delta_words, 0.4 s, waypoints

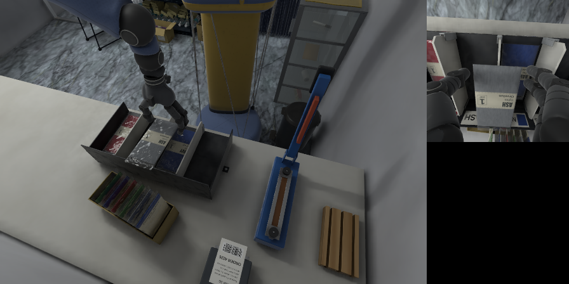R -207 630 492, -5 99 -11, 94 1 -34, 113, tips 0 -69 177, 15 67 178, -15 67 178. Base. Camera 756, -4 84 54, 100 5 0

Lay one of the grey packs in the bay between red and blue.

R down 1 close 24t500513500i500488500m500489500 B500500500
